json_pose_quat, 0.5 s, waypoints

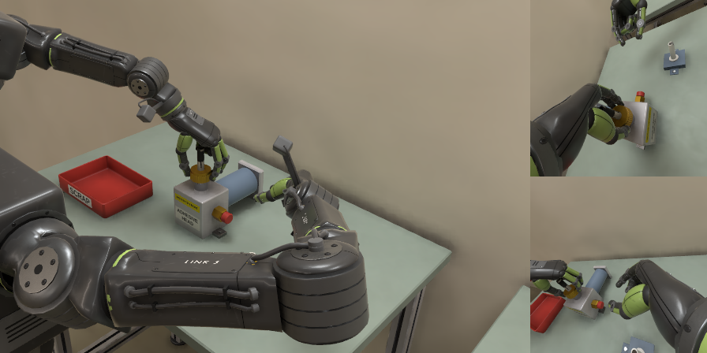R 493 -162 169, -1 82 -57, 100 1 0, 17, tips 15 24 124, 15 69 125, 6 44 74, -10 40 66, -21 39 60. L 498 25 134, 1 2 -100, -60 80 1, 37, tips 16 -21 124, 24 -73 126, 6 -72 125, -10 -41 57, -22 -41 52. Base. Camera -223 -738 755, 66 54 -51, 65 -76 5
{"right": {"position": [0.493, -0.162, 0.169], "rotation": [0.331, -0.623, -0.628, -0.328], "gripper": 0.017, "thumb": [0.015, 0.024, 0.124], "index": [0.015, 0.069, 0.125], "middle": [0.006, 0.044, 0.074], "ring": [-0.010, 0.040, 0.066], "little": [-0.021, 0.039, 0.060]}, "left": {"position": [0.498, 0.025, 0.134], "rotation": [0.009, -0.318, 0.948, 0.007], "gripper": 0.037, "thumb": [0.016, -0.021, 0.124], "index": [0.024, -0.073, 0.126], "middle": [0.006, -0.072, 0.125], "ring": [-0.010, -0.041, 0.057], "little": [-0.022, -0.041, 0.052]}, "base": [0.000, 0.000, 0.000]}

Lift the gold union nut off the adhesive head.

{"right": {"position": [0.493, -0.161, 0.170], "rotation": [0.330, -0.623, -0.629, -0.327], "gripper": 0.016, "thumb": [0.015, 0.025, 0.124], "middle": [0.006, 0.043, 0.074], "ring": [-0.010, 0.041, 0.066]}, "left": {"position": [0.497, 0.028, 0.133], "rotation": [0.009, -0.700, 0.714, 0.008], "gripper": 0.021, "thumb": [0.017, -0.047, 0.117], "index": [0.022, -0.054, 0.121], "middle": [0.006, -0.060, 0.121], "ring": [-0.010, -0.042, 0.056], "little": [-0.021, -0.041, 0.051]}, "base": [0.001, 0.000, 0.000]}
